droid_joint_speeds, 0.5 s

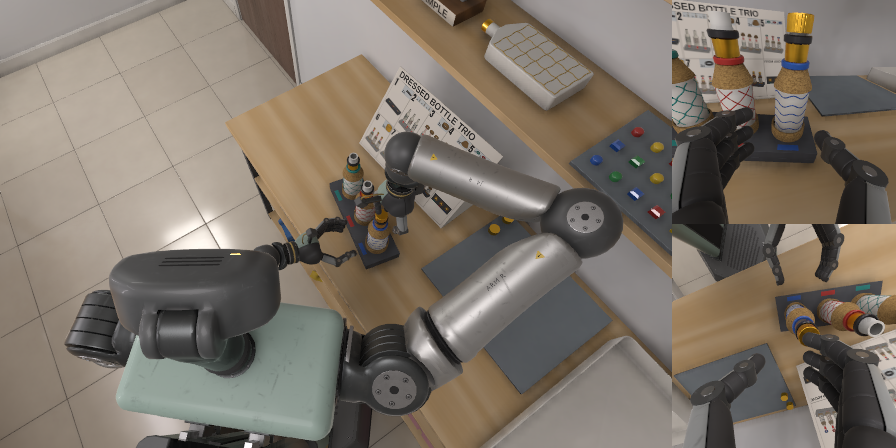R joints 129 46 -119 124 -75 22 139, 442 -225 282, 1 1 -100, 90 43 1, 43, tips 0 -31 145, 23 30 146, 0 30 146, -23 30 147. L joints -3 20 -35 116 -28 -19 108, 438 -110 121, 46 -85 -26, -88 -47 -1, 71, tips 0 45 145, 23 -43 147, 0 -43 147, -23 -43 146. Torso joints 752. Base. Camera -3 -172 1155, 42 8 -90, 14 -99 -3

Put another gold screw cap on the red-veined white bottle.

[0.02, 0.58, -0.40, 0.09, -0.03, -0.38, -1.34, 0.66, 0.000, 0.000, 0.000, 0.000, 0.000, 0.000, 0.000, 0.000, 0.000, 0.000, 0.000, 0.000, 0.26, 0.12, 0.18, -0.19, -0.23, 0.21, 0.25, 0.43, 0.000, 0.000, 0.000, 0.000, 0.000, 0.000, 0.000, 0.000, 0.000, 0.000, 0.000, 0.000, -0.002, 0.000, 0.000, 0.000]
